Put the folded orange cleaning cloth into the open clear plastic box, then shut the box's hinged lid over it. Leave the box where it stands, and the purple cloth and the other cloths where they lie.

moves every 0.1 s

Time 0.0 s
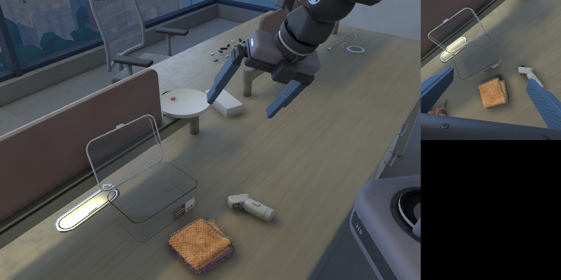C536 R515599419457585531590537522128e587502344

R500500500500500500495
R497508498496503500500
R491521495491507501500
R485536491485512501500
R480547488480516501500
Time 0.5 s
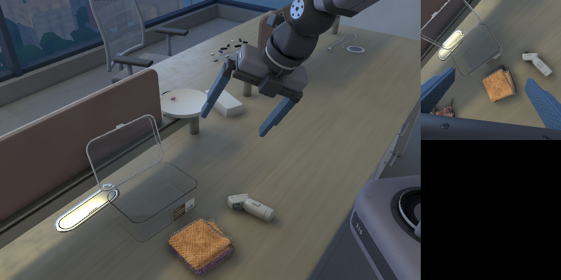C536 R510610416461589522592540503123e581502351

R478552487478519500500
R478553486478520499500
R479553485479520497500
R480553485479521496500
R480553485479521495500
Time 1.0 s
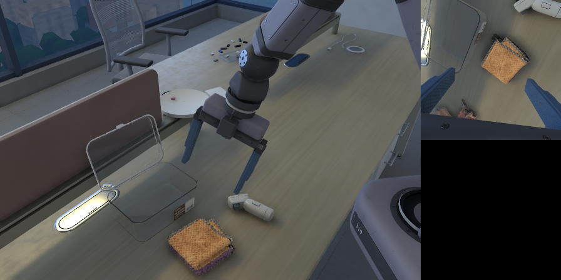C536 R499640408470595497585525454123e558512373

R481553485480521494500
R483552485482520493500
R485550485483519492500
R488542488488514494500
R491530492495506498500
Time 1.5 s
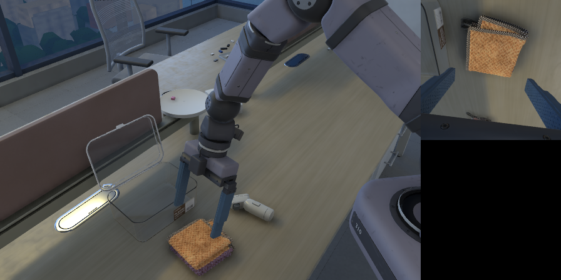C536 R490665400479595477567497426123e538533388

R495516496
R499506499
hold
hold
hold
hold
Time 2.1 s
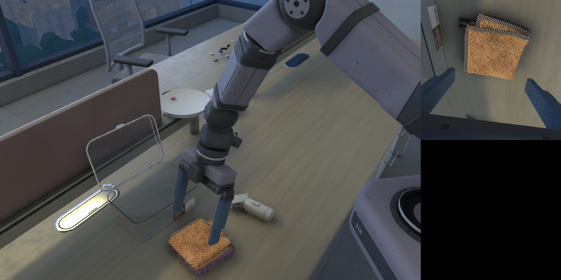C536 R490668399479595477567497426123e536536389

R496513496500500500504
R492526493500501500505
R491530492
R492526493
R495522494
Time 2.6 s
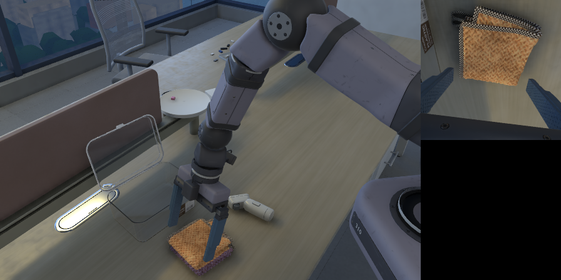C536 R487680396479595477566497425128e531545390

R496518496
R497510497
R499503499
hold
R501500501500501500484
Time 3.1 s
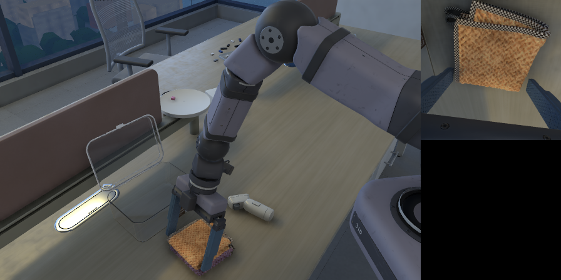C536 R486685395479595478566497425128e529549390

R500500501
hold
hold
R500500500500499500490
R500500500500499500490
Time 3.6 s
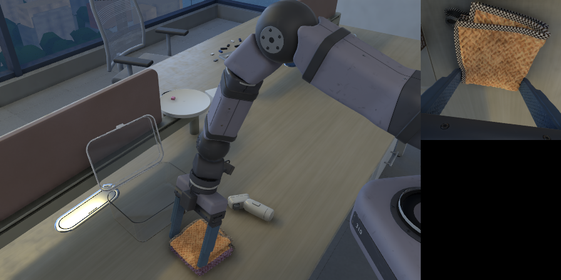C536 R485685395478595478566497425102e529549390

R500500500500500500493
hold
hold
R500500500500500500490
R500500500500500500490
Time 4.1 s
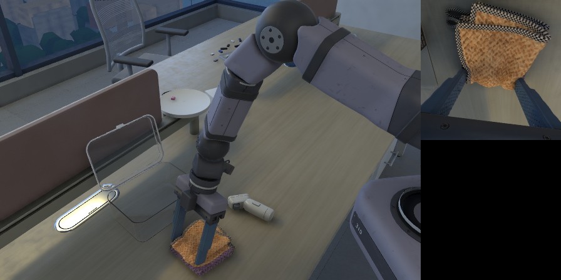C536 R485685395478595478566497425085e529549390

R500500500500500500494
hold
R500500500500500500490
R500500500500500500490
R500500500500500500495
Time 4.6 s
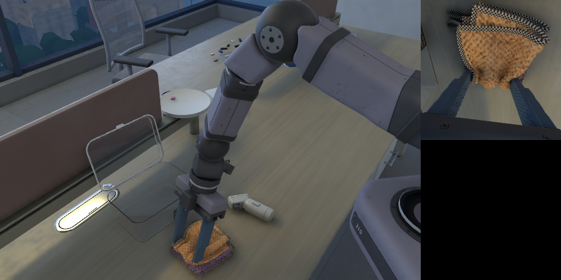C536 R485685395478595478566497425069e529549390

hold
R500500500500500500490
R500500500500500500490
R500500500500500500494
hold
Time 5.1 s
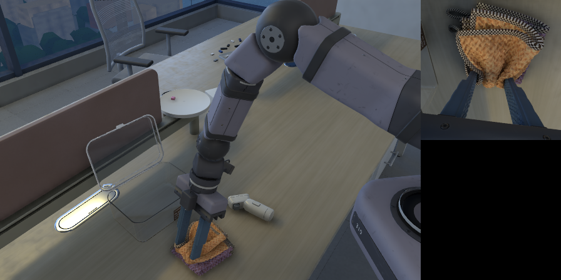C536 R485684395478595478566497425049e529549390

R500500500500500500490
R500500500500500500490
R500500500500500500494
hold
R500500499500500500490
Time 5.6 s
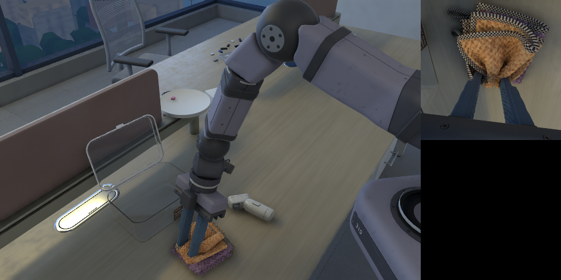C536 R485684395478595478566497425033e529549390

R500500499500500500490
R500500500500500500492
hold
hold
R500500500
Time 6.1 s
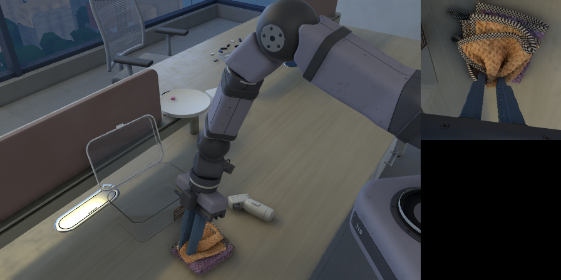C536 R485684395478595478566497425019e529549390

R500498500
R500493500
R500487500
R500479500
R500473500
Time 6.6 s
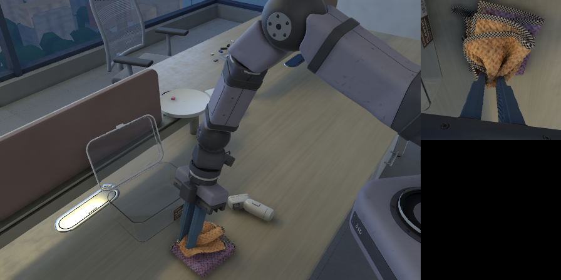C536 R485677395478595478566498425019e531544389

R500474500
R500479500
R499488500
R500496499
hold
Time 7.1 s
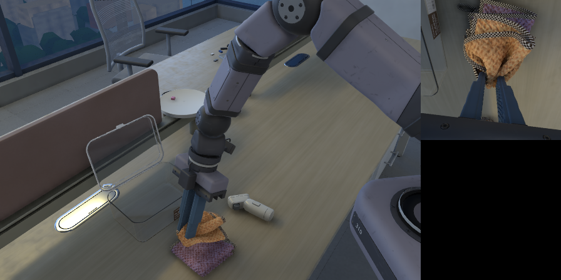C536 R485669395478595478566497425019e534537386

hold
hold
hold
hold
hold
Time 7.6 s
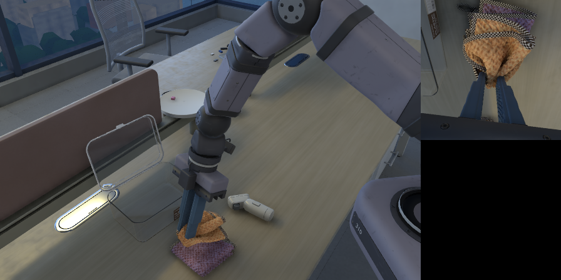C536 R485669395478595478566497425019e534537386

hold
hold
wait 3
R495486505501500500496
R489472512502499501500
R481468521503498501500
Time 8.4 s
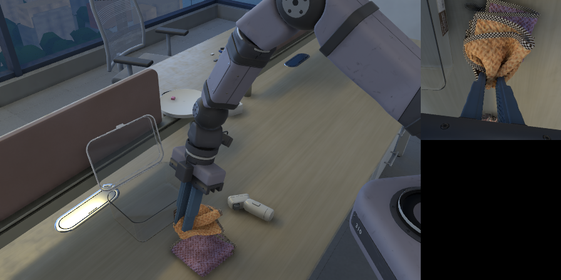C536 R483663397478595479566499425018e535534385

R473474530504498502500
R466485536505498503500
R464496539506498503500
R463500540506497503500
R463503539506497504500
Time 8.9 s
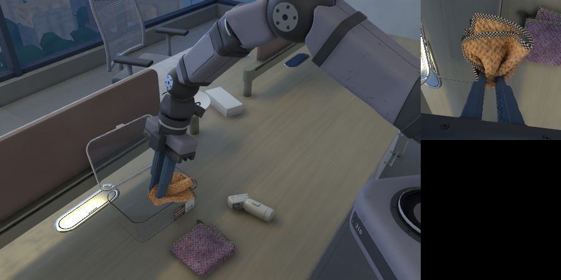C536 R465656416475596486570508429018e532542389

R468514534506498504500
R474527527505499503500
R485541516504499502500
R494548506
R498544500
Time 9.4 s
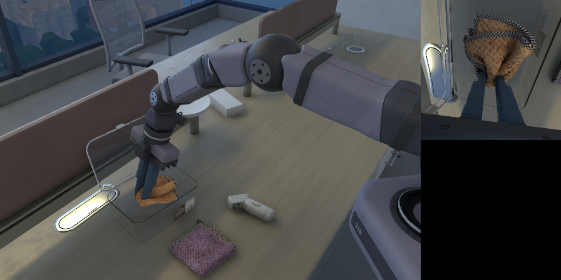C536 R455673428472596491571514431018e526565394

R499535500
R499528500
R500522500500500501520
R500511500
R500504500
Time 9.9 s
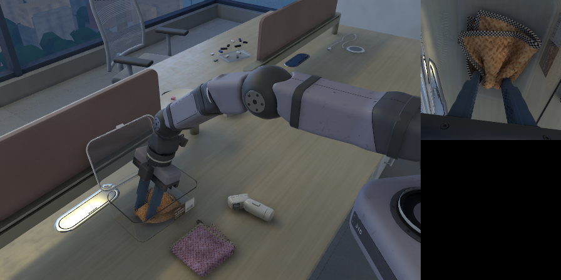C536 R454686427471595491571515431038e525577394

hold
R500501500500500500522
R500500500
R500498500
hold
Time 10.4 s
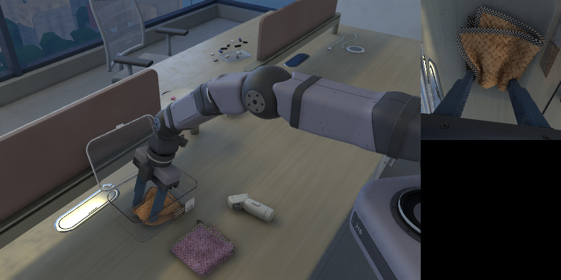C536 R454686427471595491571515431060e525577394

hold
hold
R500485500
R500468501501500500496
R500453502503501500500
